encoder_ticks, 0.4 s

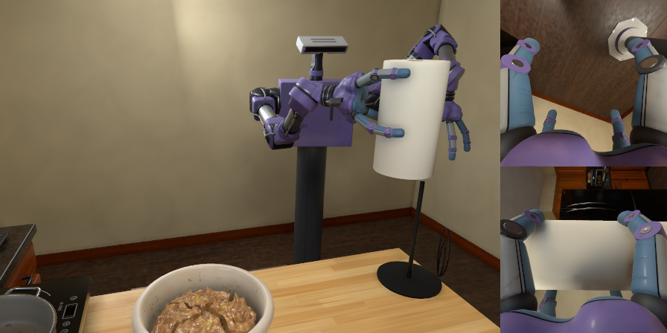R joints 72 -11 53 -139 68 -21, 881 91 520, 53 85 0, -60 38 -71, 175, tips 0 -101 179, 95 -2 182, -3 93 183, -93 1 183. L joints -2 137 118 156 -81 133, 444 406 283, 0 0 -100, 0 -100 0, 195, tips 0 110 179, 110 0 179, 0 -110 179, -110 0 179. Camera 1823 -281 654, -95 -2 -31, -2 100 0
2867,1922,2648,471,2823,1807,175,0,-101,179,95,-2,182,-3,93,183,-93,1,183,2031,3612,3387,3829,1124,3561,195,0,110,179,110,0,179,0,-110,179,-110,0,179

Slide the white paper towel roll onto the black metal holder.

2875,1872,2622,450,2784,1817,160,-2,-85,182,69,10,184,17,76,183,-76,-20,182,2032,3609,3388,3828,1123,3562,195,0,110,179,110,0,179,0,-110,179,-110,0,179
